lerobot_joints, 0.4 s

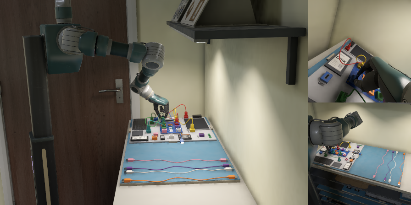R joints 79 18 -121 99 27 -75 127, 532 3 65, 12 5 -99, 94 -31 10, 4, tips 16 33 125, 15 60 126, 7 44 65, -10 42 57, -22 41 52. Torso joints 854. Camera -222 -1780 593, 36 91 -23, 93 -37 -3
{"j1.pos": 78.6, "j2.pos": 18.5, "j3.pos": -121.1, "j4.pos": 99.4, "j5.pos": 27.2, "j6.pos": -75.0, "j7.pos": 127.5, "grip.pos": 4, "thumb_x.pos": 15.6, "thumb_y.pos": 33.2, "thumb_z.pos": 124.8, "index_x.pos": 15.4, "index_y.pos": 60.1, "index_z.pos": 126.1, "middle_x.pos": 6.9, "middle_y.pos": 44.2, "middle_z.pos": 64.5, "ring_x.pos": -9.7, "ring_y.pos": 42.2, "ring_z.pos": 57.5, "little_x.pos": -21.5, "little_y.pos": 40.9, "little_z.pos": 52.1, "t1.pos": 854.5}

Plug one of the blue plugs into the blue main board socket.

{"j1.pos": 78.8, "j2.pos": 18.5, "j3.pos": -121.1, "j4.pos": 99.5, "j5.pos": 27.3, "j6.pos": -75.0, "j7.pos": 127.4, "grip.pos": 12, "thumb_x.pos": 14.6, "thumb_y.pos": 27.1, "thumb_z.pos": 123.8, "index_x.pos": 14.6, "index_y.pos": 66.4, "index_z.pos": 125.0, "middle_x.pos": 6.8, "middle_y.pos": 42.5, "middle_z.pos": 70.6, "ring_x.pos": -9.7, "ring_y.pos": 40.0, "ring_z.pos": 64.2, "little_x.pos": -20.5, "little_y.pos": 39.2, "little_z.pos": 57.7, "t1.pos": 854.7}
